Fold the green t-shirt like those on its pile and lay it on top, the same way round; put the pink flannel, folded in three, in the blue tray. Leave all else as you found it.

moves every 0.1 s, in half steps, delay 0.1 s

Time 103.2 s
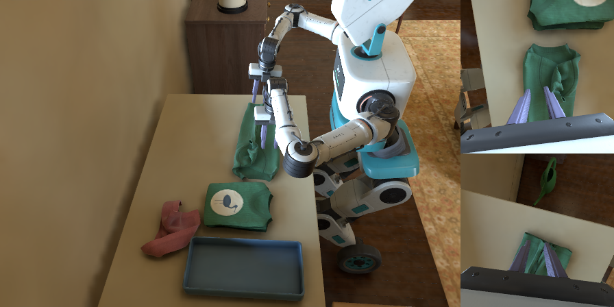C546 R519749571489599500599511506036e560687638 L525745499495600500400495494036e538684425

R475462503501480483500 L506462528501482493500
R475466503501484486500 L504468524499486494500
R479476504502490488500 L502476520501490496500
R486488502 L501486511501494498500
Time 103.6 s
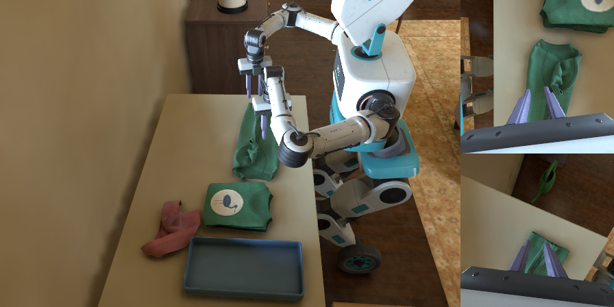C546 R514742571500600500598500517036e556685634 L526738504499600500401499484036e535681430

R496496499500498500500
L500500500500500500500
hold
R499500502500500500506 L498502499500498500488
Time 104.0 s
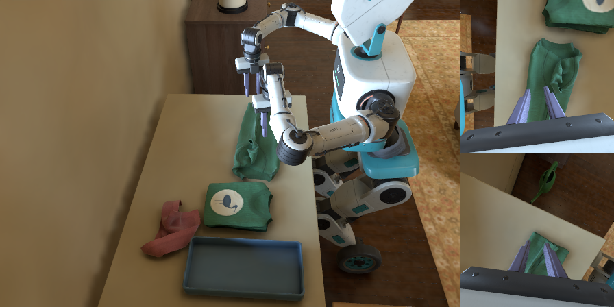C546 R513741571501600500598499519036e555684633 L526737505500600500402500482036e535680431

R499500502500494500500 L496500499500492500500
R499502502499486502500 L491500498500486500500
R500502503499478502500 L488500496500476500500
R500500503499472502500 L484502495500468500500
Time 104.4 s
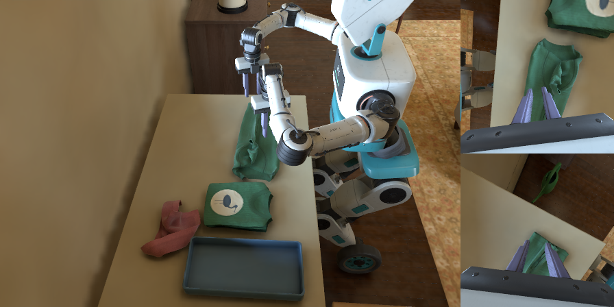C546 R513741572500600499597500526042e555684633 L525737505500600500403500474024e535680431

R499500502499468502500 L484502495500464500500
R499500502497466500500 L484502495500464500500
R499500502497468500500 L484502495500464500500
R498500503498468503500 L484504495500464500500e502492497
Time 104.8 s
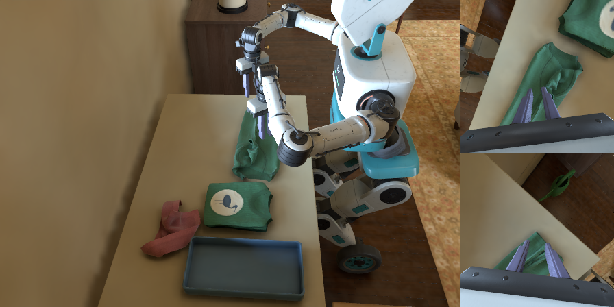C546 R513741572500600498587501549042e556685634 L522738503500600500414500449024e535680430

R498502503498468503500 L485504496500464500500
R500502503497468500500 L485502496500464500500
R500502503497468500500e503496502 L485504496500466500500
R499500502499468502500 L485506496500466500500
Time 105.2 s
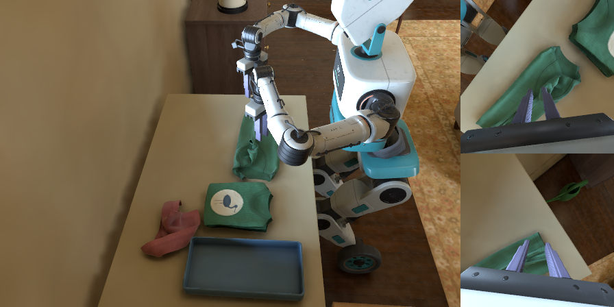C546 R513741573500600496573503569042e557686635 L518738502500600500431500427024e536679430

R498500503498468503500 L487506497500464500500
R498500503498468503500 L487506497500464500500
R498502503499468502500 L486508499500464500500
R499502502497468500500 L486508499500466500500
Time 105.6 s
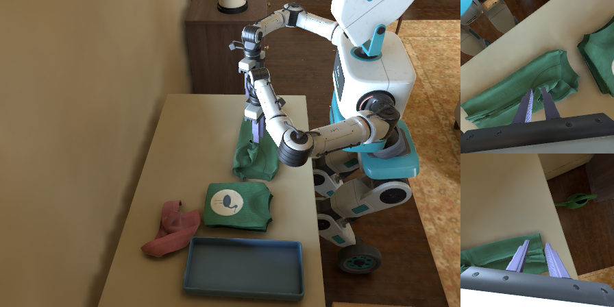C546 R512741573499600494553506584042e558686636 L515740502501600500454500411024e536680430

R499504502496468502500 L487512497500466500500
R498506503496468502500 L487518497499464502500e499500502
R498508503498468503500 L488526498499464502500e499500502
R498510503496470505500 L488532498500468500500
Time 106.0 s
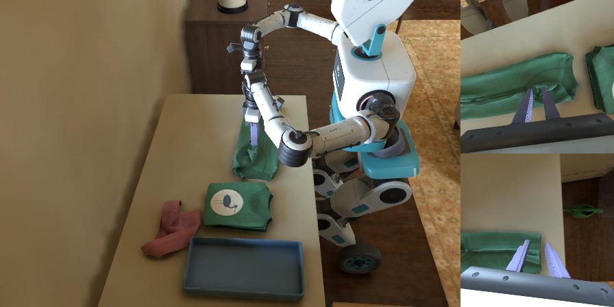C546 R512743574499600491528509596042e559687638 L512744501500600500483500402024e535681430

R499516502496480502500 L484538500500480500500
R499518502 L483538502500492500500
R499518502500498500500 L486534502
R500516500 L489526501
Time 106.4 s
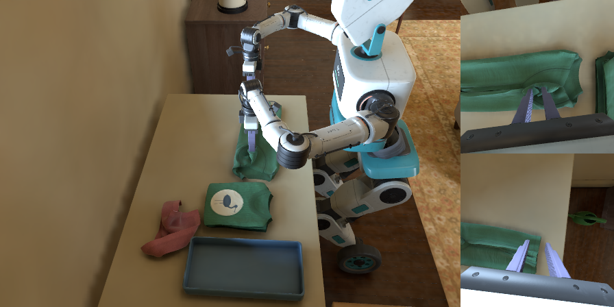C546 R511746574499599489519511598042e560690638 L509752501501600500492500400024e534685431

L493514499
R500502500
L500500500
hold
hold
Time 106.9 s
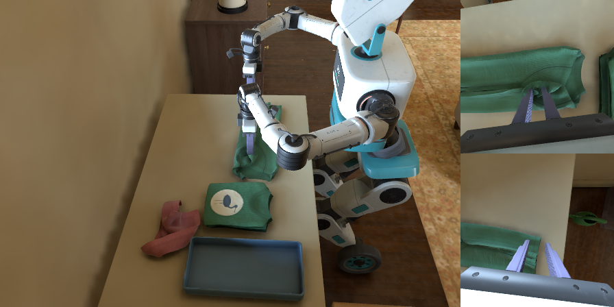C546 R512747574499599489518511598042e560690638 L508754501500600500492500400024e534686431

L500502500
L500504500
hold
hold
L500502500
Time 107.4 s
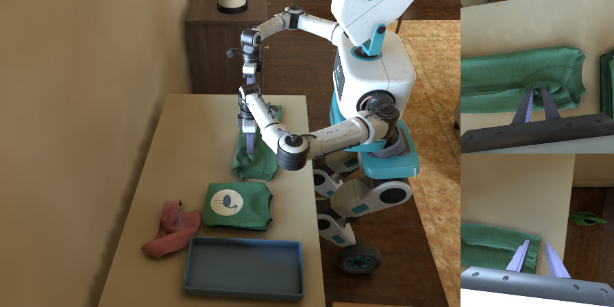C546 R511747574499599489519511598042e560690638 L508754501500600500492500400024e534686431

L500504500
hold
L500502500
L500502500
L500504500
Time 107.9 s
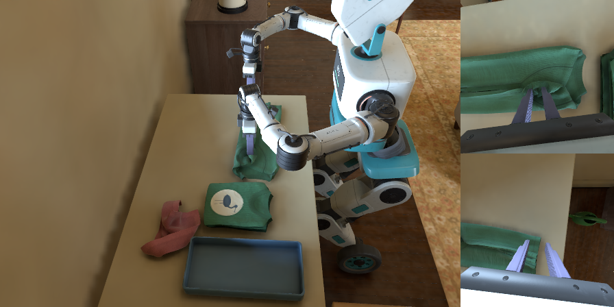C546 R511747574499599489519511598042e560690638 L508755501500600500492500400024e534686431

hold
hold
hold
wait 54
L501482498500500500518
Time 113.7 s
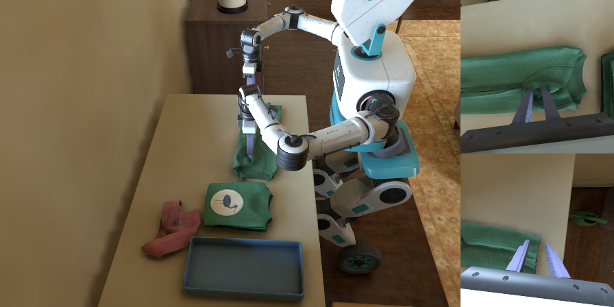C546 R511747574499599489519511598042e560690638 L508755501500600500492500400024e534686431

L503462500
L505454507
R500500500501500498500 L510458516
R500500500501500496500 L521472532499502502500
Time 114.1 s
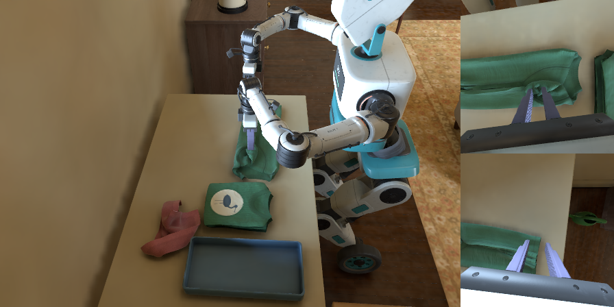C546 R511747574499599490519510598042e560690638 L509747502500600500492500400033e534683431

R500500500501500493500 L528482548499504502500
R502500501 L536486564497504500500
R500500500501500496500 L543490575e481484566
R500500500501498493500 L545492582498504499500e483482573
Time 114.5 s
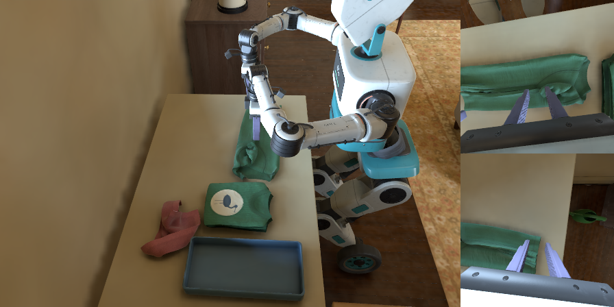C546 R512747574504599490519509598042e558690637 L517743516500600498490498401042e530680444

L544496583498504499500
R502500501501500496500 L542498579498504499500
L540500575
L540502572499502502500
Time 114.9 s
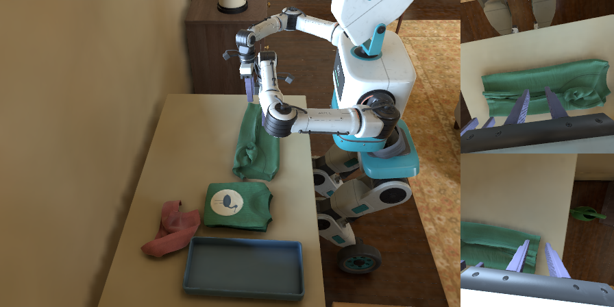C546 R512747574507599491519508598042e557690635 L526742534500600496487496401042e528678461

R498502499 L540504572499504502500
L538506571500504500500
R501504498 L535508571500504500500
R501504498 L534510570500504500500
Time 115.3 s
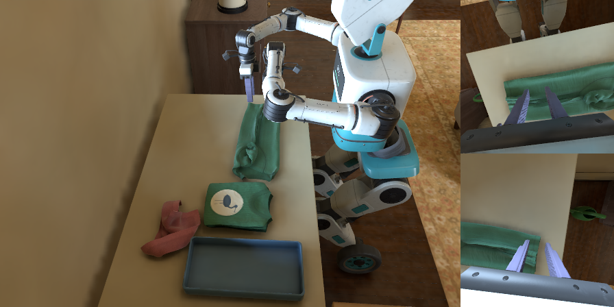C546 R512747574507599491519508598042e557690635 L534743547500600495485495401042e528678474

R500504500 L530514568e516504569
R498508499 L523520564500502500500e519506563
R500512497 L518524558e519508556
R500516497 L511530544
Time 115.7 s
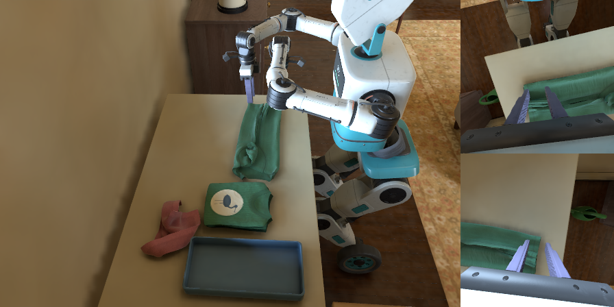C546 R512749574507599491519508598042e557691635 L540748564500600494483494402042e533680493

R500518497 L503530528
R500512497 L502518514
hold
R500500500 L500502500500502500500
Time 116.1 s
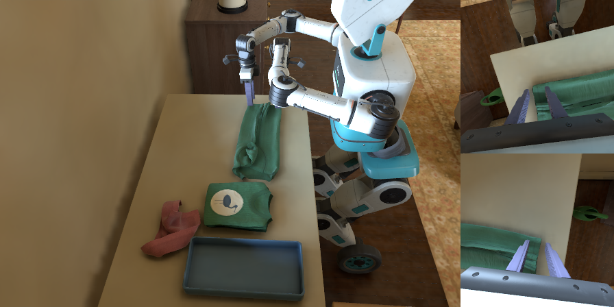C546 R512752573507599491519508598042e557692635 L541752568499600494483494402042e534682497

hold
L500500500
R500504500 L500502500
R500516500500498497500 L501514498
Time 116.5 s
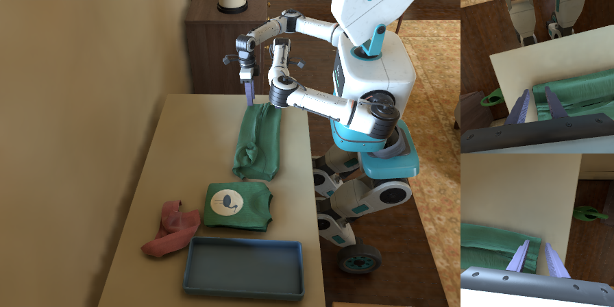C546 R512752573507599491519508598042e557692635 L541752568500600494482494402042e534682497

R500528500 L501526498
R500520497 L500518500
L500506500
R500500500
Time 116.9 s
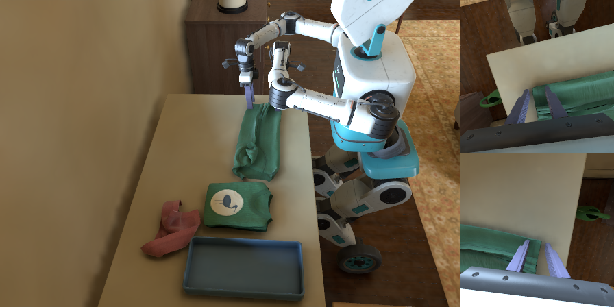C546 R511756573509599491518508598042e557694635 L541756567500600494482494402042e534684497

hold
hold
R502502501 L500502500
R500504500
R501504498 L500502500
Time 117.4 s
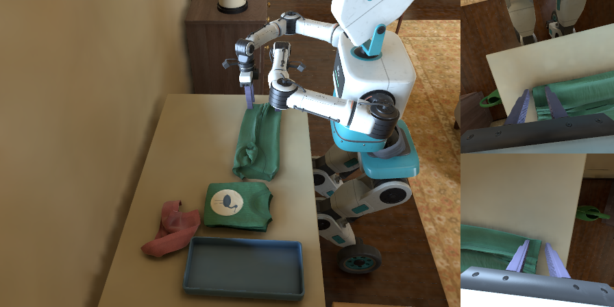C546 R511756573509599491518508598042e557694635 L541756567500600494482494402042e534684496

L500502500
R500502500 L500504500
R500504500
R500504500
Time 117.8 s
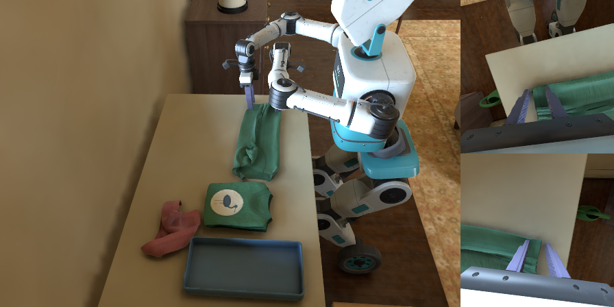C546 R512757573509599491518508598042e557694635 L541757567500600494482494402042e534685496

hold
R500502500 L500502500
R500504500 L500504500
R500504500 L500504500
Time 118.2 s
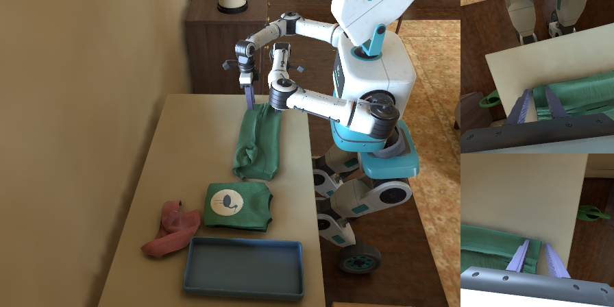C546 R512758573509599491518508598042e557695635 L541757567500600494482494402042e534685496

R500504500
L500502500
R500504500
L500502500
hold
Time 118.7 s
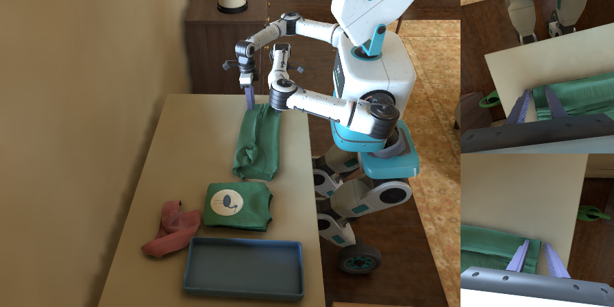C546 R512758573509599491518507598042e557695635 L541758567499600494482494402042e534685497

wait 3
L498502499
L498504499
hold
L500502500
R500506500 L500504500
hold
L500504500
